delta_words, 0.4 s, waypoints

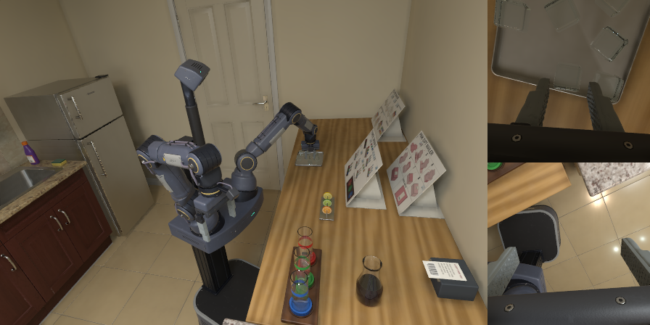R -147 558 653, 0 100 0, -59 0 -81, 110. L 318 923 1659, 2 98 21, 99 0 -12, 40. Base. Camera 991, -6 48 88, 99 13 0

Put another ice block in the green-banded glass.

R left 1 L down 29 away 7 tipaway 0 B500500500
